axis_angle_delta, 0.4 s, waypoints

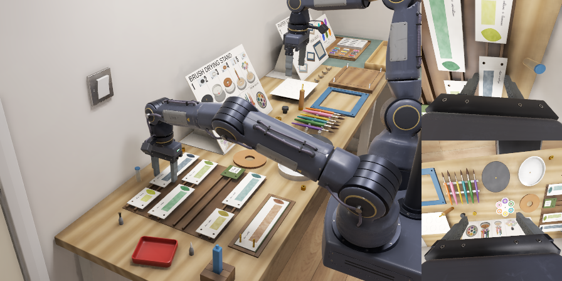R 441 -335 270, 0 0 -100, 0 100 0, 110. L 680 126 20, 0 0 -100, 100 -1 0, 57. Camera -48 1055 790, 45 -75 -48, -86 -51 -2

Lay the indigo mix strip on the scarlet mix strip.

right rotation: -0.55 0.83 -0.04 0.1
left position: -0.3 0.1 1.2; gripper: 4.8
